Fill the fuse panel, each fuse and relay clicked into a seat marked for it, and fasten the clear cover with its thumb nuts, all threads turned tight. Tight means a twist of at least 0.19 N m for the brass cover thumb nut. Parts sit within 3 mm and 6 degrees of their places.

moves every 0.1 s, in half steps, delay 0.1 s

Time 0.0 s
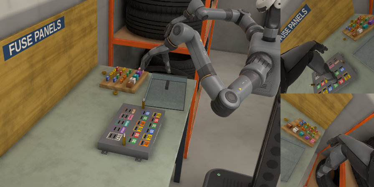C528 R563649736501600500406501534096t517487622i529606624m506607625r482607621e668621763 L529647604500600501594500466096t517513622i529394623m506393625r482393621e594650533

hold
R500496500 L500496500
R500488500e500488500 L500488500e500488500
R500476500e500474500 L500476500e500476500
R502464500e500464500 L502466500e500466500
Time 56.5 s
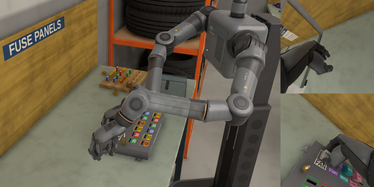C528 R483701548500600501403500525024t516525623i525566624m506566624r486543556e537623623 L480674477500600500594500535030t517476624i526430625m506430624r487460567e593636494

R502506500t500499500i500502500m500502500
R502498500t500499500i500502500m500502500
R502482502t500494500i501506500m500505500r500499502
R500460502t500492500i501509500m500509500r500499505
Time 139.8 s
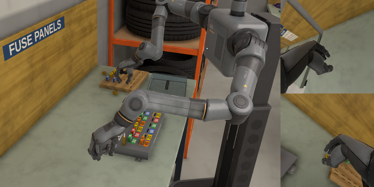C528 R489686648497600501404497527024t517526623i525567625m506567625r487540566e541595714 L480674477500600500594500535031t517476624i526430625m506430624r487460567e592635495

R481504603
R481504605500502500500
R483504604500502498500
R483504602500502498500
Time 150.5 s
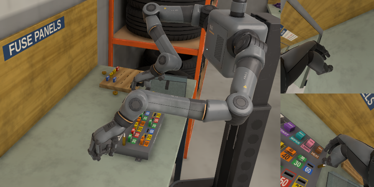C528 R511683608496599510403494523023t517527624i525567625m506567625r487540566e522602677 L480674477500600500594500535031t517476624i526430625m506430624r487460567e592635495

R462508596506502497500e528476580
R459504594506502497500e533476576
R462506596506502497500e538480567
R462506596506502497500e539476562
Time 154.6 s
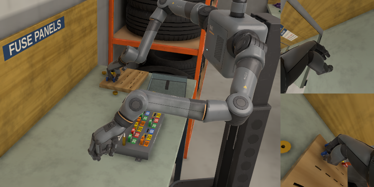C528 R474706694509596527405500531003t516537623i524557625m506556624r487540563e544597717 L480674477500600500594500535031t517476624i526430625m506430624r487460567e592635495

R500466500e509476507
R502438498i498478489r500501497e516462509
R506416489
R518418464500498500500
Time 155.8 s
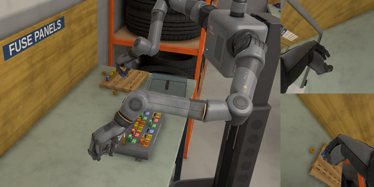C528 R490682660508596527404500530003t516537623i524557625m506556624r486543557e541587712 L480674477500600500594500535031t517476624i526430625m506430624r487460567e592635495

R546494399
R544492399
R544494401e456518422
R544492401500498498500e460510420
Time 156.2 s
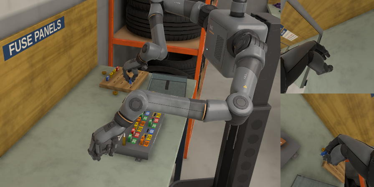C528 R499681640508596527404500529003t516537623i524557625m506556624r486543556e530591698 L480674477500600500594500535031t517476624i526430625m506430624r487460567e592635495

R546492399e465516413
R544494399e470522410
R544502403e477524411
R537526417498498498500e484532418
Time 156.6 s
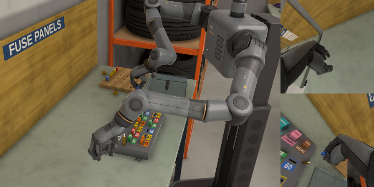C528 R511679616509596527404501528003t516537623i524557625m506556624r486543556e522594678 L480674477500600500594500535031t517476624i526430625m506430624r487460567e592635495

R528556436e494546426
R516570465
R507568491
R500550502
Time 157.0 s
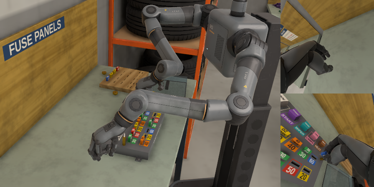C528 R517689601509596527404502528003t516537623i524557625m506556624r486543556e521603663 L480674476500600500594500535031t517476624i526430625m506430624r487460567e593635495

R498530502
R500514500
hold
hold
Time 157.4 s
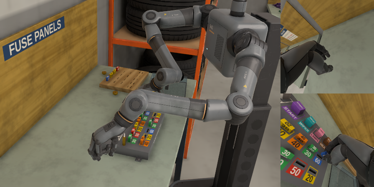C528 R517697601509596526404502528003t516537623i524557625m506556624r486543556e521608661 L480674477500600500594500535031t517476624i526430625m506430624r487460567e592635495

R500498502
hold
Rt508538479m500480488
R500500500502498502500
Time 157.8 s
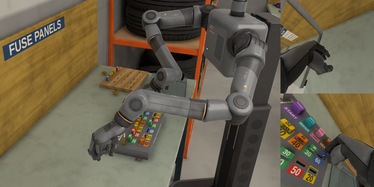C528 R517697601509596526404502528003t516537623i524557625m506556624r486543556e521608661 L480674477500600500594500535031t517476624i526430625m506430624r487460567e592635495

R502502500503496508500
R504506497507496515500
R506510497507496515500
R504514499506496513500
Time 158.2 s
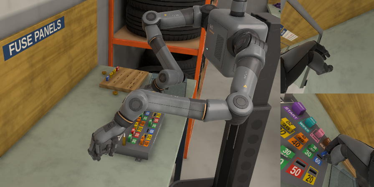C528 R517697601503596529403495525003t517537623i524557625m506556624r486543556e522609659 L480674477500600500594500535031t517476624i526430625m506430624r487460567e592635495

R502518502e502508477
R502522500
R502530500500500500500
R500538500t507539478i498479490m500481489
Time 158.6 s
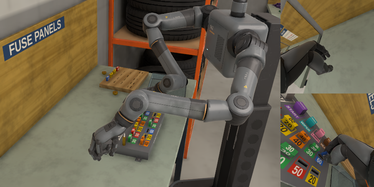C528 R518699601496595532404488524003t516537623i524556624m506556624r486543556e522610655 L481674477500600500594500535031t517476624i526430625m506430624r487460567e592635495

R498544500
R496532503
R501524504
R499522504
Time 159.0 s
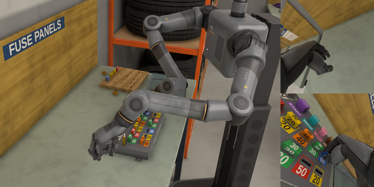C528 R518703601495595532404487523002t514538622i524556624m506557624r486543556e523612654 L481674477500600500594500535031t517476624i526430625m506430624r487460567e592635495

R499512504
R499502504
R498502502
hold
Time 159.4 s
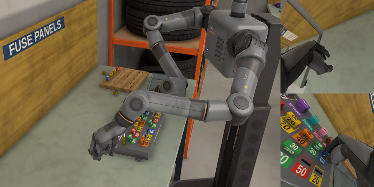C528 R518703601496595532403488523003t515538622i524557625m506557625r486543556e522612654 L480674477500600500594500535031t517476624i526430625m506430624r487460567e593635495

hold
R498502502
Rt505530486i499483493m500484492
Rt502511497i500494498m500494498
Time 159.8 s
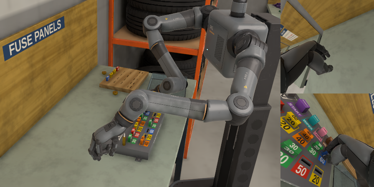C528 R518703601496595532403488523003t515538622i524557625m506557625r486543556e522612654 L480674477500600500594500535031t517476624i526430625m506430624r487460567e593635495

R498500502t500499500i500501500m500501500
R498498502t500499500i500501500
R500498502t500499499i500502499m500502499
R500498502t500499499i500502499m500502499
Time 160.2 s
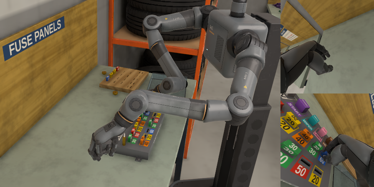C528 R518702601496595532403488523007t515535623i525559625m506559625r486543556e522612654 L480674477500600500594500535031t517476624i526430625m506430624r487460567e592635495

R500494502t500496500i501506500m500506500r500499502
R500480500t501491501i501508501m500508500r500499505
R500462500m500506500r500498506e495474507
R497436509t501496501i500503500r500498506e493456517
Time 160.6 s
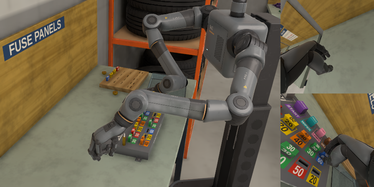C528 R518699601496595532404488524020t516529623i525565625m506566625r487542560e522611655 L480674477500600500594500535031t517476624i526430625m506430624r487460567e592635495

R493416521t501499500r500499505e493430528
R486428551498500498500r500500504e497416551 Le500494500
R479452577494500499500e504432581
R473478594494502499500e512454595
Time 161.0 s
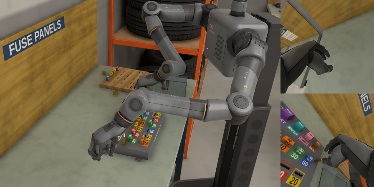C528 R515684609497595530403489523024t517527623i525567625m506567625r487540566e521597662 L480675476500600500594500535031t517476624i526430625m506430624r487460567e592634495

R472496600494502499500e521474602
R470504600494502499500e531490610
R470506600496502499500e540492605
R472506600496502501500e547484597
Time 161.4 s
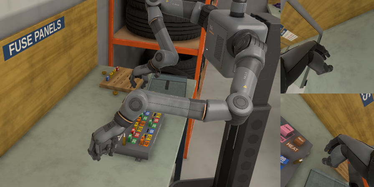C528 R509683630498597525404491525024t517527623i525567625m506567625r487541566e525590686 L480674477500600500594500535031t517476624i526430625m506430624r487460567e592635495

R472504600494500501500e556478592
R472504600494500499500e567486594
R470504600494502499500e577502592
R471506602494502501500e583504585
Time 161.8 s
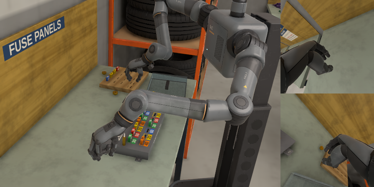C528 R502684652499598521404493526024t517527623i525567625m506567625r487541566e537586707 L480674477500600500594500535031t517476624i526430625m506430624r487460567e592635495

R470504600494502501500
R470504598494502501500
R470504600494502501500
R472504600494500499500
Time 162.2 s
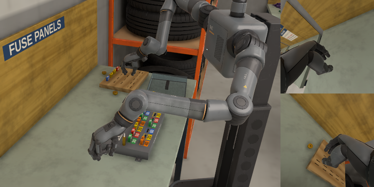C528 R495685674499599516404494528024t517527623i525567625m506567625r487541566e554586723 L480674477500600500594500535031t517476624i526430625m506430624r487460567e592635495

R470504600494500499500
R470504600494502501500
R470504600494502501500
R472504600494502499500
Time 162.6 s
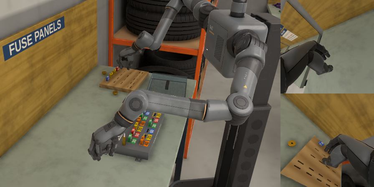C528 R488686696499599511404496529024t517527623i525567625m506567625r487541566e567584729 L480674477500600500594500535031t517476624i526430625m506430624r487460567e593635495

R470504600494502499500
R470502598494502501500
R472506600494502501500
R472514596494500501500
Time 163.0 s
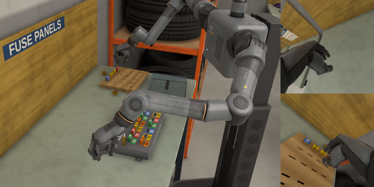C528 R482687718500600506405498530024t517527623i525567625m506567625r487541566e572583731 L480674477500600500594500535031t517476624i526430625m506430624r487460567e593635495

R474522588494500501500
R480534564494502501500
R487542541494502501500
R493536519
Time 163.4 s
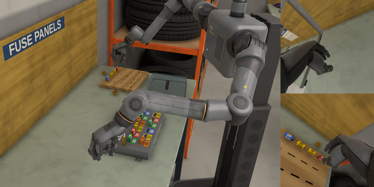C528 R476694735500600501405500531024t517527623i525567625m506567625r487541566e569586730 L480674477500600500594500535031t517476624i526430625m506430624r487460567e593635495

R499524508498502500500
R502510502
R502502500500500500500
hold
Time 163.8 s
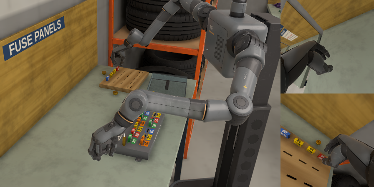C528 R476698737500600500405500531024t517527623i525567625m506567625r487541566e566590730 L480674477500600500594500535031t517476624i526430625m506430624r487460567e593635495

hold
hold
R500510498
R500520498502500500500
R500526498
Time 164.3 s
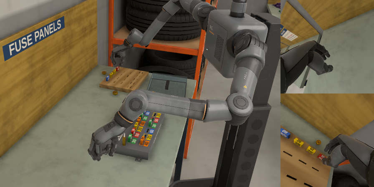C528 R476699736500600500405500531024t517527623i525567625m506567625r487541566e566591730 L480674477500600500594500535031t517476624i526430625m506430624r487460567e593635495

R500528498t500502500i500497500m500497500
R500524498t500504500i500495500m500495500
R500516498m500495500
Rt500504500i500495500m500495500
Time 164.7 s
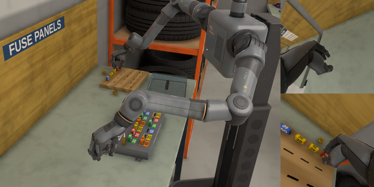C528 R476705736500600501405500531020t517528623i525564625m506565625r487541566e564595729 L480674477500600500594500535031t517476624i526430625m506430624r487460567e593635495

Rt500504500i500495500m500495500
Ri499495500m500495500
Rt500504500i499494500m500495500
Rt500504500i499494500m500495500
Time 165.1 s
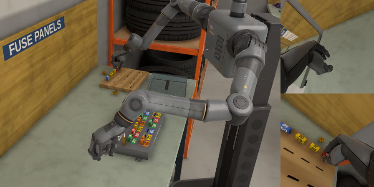C528 R476706736500600501405500531009t517533623i525559625m506559625r487541566e563595729 L480674477500600500594500535031t517476624i526430625m506430624r487460567e593635495

Rt501506498i500496498m500497498
Rt503522491i499489495m500490494r500500498
Rt505536482i499482491m500484490r500500497
Rt506538479i498479490m500481489
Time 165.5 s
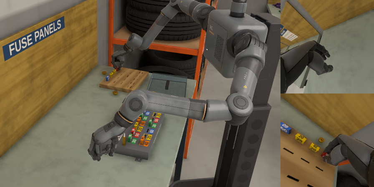C528 R476706736500600501405500531005t517535623i524556625m506556624r487541566e564595729 L480674477500600500594500535031t517476624i526430625m506430624r487460567e593635495

Rt506537480i498478490r500500497
Rt506537480m500480489r500500497
Ri498478489
R502492500r500500497
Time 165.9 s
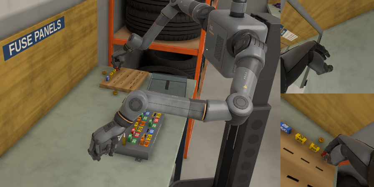C528 R476706736500600501405500531003t516537622i524556625m506556624r487541562e563595729 L480674477500600500594500535031t517476624i526430625m506430624r487460567e593635495

R502478500
R502452500502500500500
R501424496r500501498
R506416477
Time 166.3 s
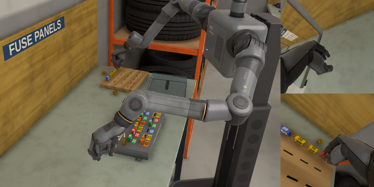C528 R476700736500600501405500531003t516536622i524556625m506556624r487541559e565592730 L480674477501600500594500535031t517476624i526430625m506430624r487460567e593635495

R513424445500498500500
R517448420r500501498
R518474404
R519490395
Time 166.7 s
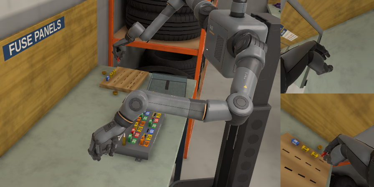C528 R478684725500600502405499530003t516536622i524556625m506556624r487542557e573583731 L480674477500600500594500535031t517476624i526430625m506430624r487460567e592635495

R518496393498498500500
R518498393
R520496393
R522496393e466502490
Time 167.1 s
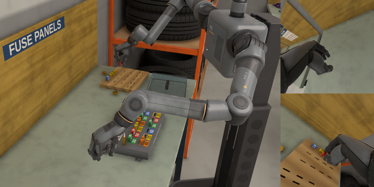C528 R483683702499600501404499530003t516536622i524556625m506556624r486542556e572583731 L480674477500600500594500535031t517476624i526430625m506430624r487460567e592635495

R521496395500498500500e457502483
R520496393
R522498393
R524496392
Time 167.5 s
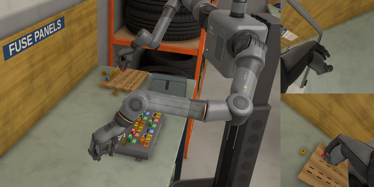C528 R488682679499600501404498529003t516536622i524556625m506556624r486542556e564584727 L480674477500600500594500535031t517476624i526430625m506430624r487460567e593635495

R525496396
R525496396500498500500
R527496396e431512451
R531496395e429512441
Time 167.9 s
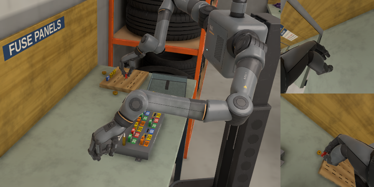C528 R494681655499600501404498528003t516536622i524556625m506556624r486542556e550588720 L480674477500600500594500535031t517476624i526430625m506430624r487460567e592635494

R533496397e432514436
R535496397e435518430
R537496398500498500500e440522421
R542494402e446518422
